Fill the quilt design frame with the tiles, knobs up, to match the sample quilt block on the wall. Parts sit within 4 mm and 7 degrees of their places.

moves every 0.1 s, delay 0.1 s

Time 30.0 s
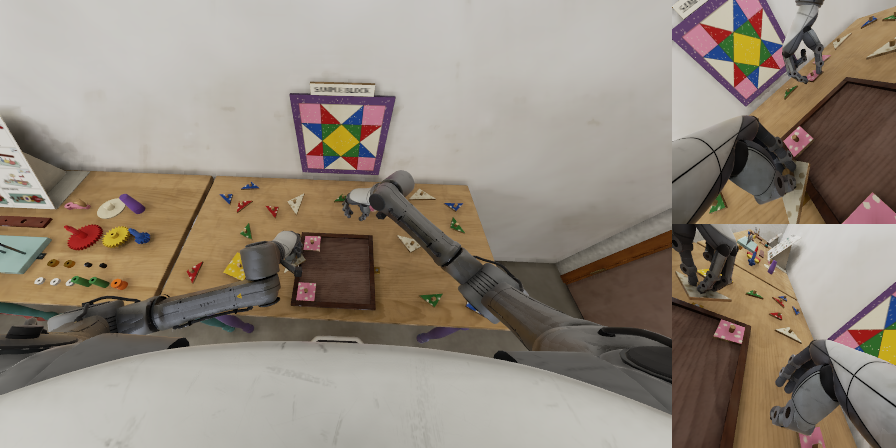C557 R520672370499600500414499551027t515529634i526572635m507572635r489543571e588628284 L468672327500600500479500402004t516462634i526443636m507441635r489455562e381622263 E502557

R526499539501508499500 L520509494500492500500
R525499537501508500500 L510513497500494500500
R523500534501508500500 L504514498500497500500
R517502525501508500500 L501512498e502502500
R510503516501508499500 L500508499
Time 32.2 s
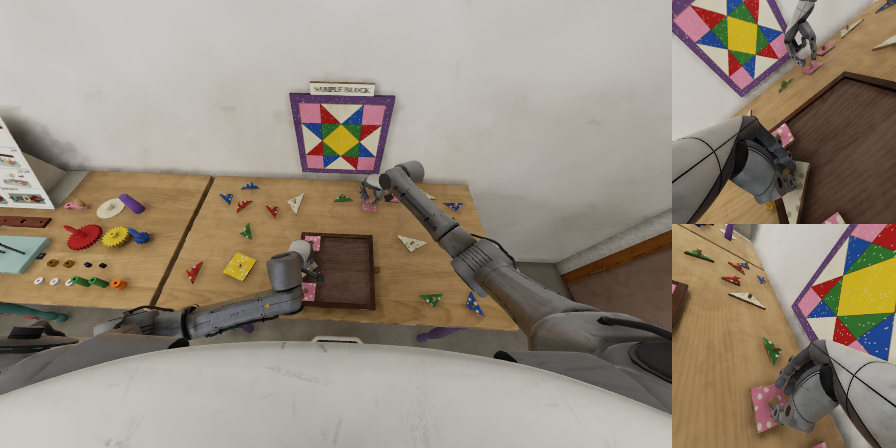C557 R534681393500600500426500567020t516532634i526569635m507568635r489543571e583621296 L476682325500600499490499400004t516462634i526443636m507441635r489455562e394631260 E502557

R500506499t500503500i500496500m500495500 Lt500498500i500501500m500501500
R500503499t501503500i500495500m500495500 L499501499t500501500i500499500m501500500
Rt501503500i500495500m500495500 Lm500499500
Rt501504500i500495500m500495500 Lt500501500
Ri500495500m500495500 Lt500501500i500499500m500498500
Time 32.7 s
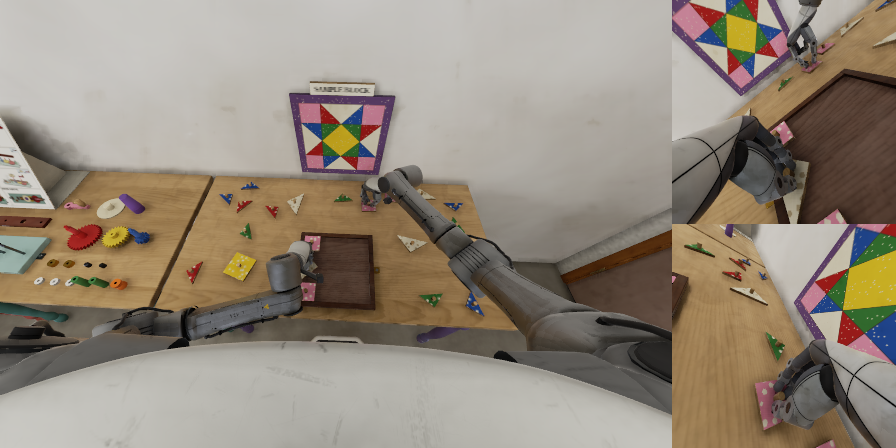C557 R534685393500600500426500567008t516537634i526562635m507560636r489543571e582622296 L475683325500600500490500400007t516464634i526441636m508441636r489455562e393631260 E502557

Rt499500500i500499500m500499500 Lt500503500i500497500m500496500
Rt500505499i499498499m500498499r500500499 Lt499506500i500491500m500491500r500501503
Rt501508498i499497499m500498498r500500497 L500498499t499509500i500489499m500489500r500501505
R500496498500501500500t501507498i499497499 L501492499t499506500i499490500r500501506
R500490498t501508498i499495498m500496498r500500497 L500486501500499500500t500502500m500496500r500501505
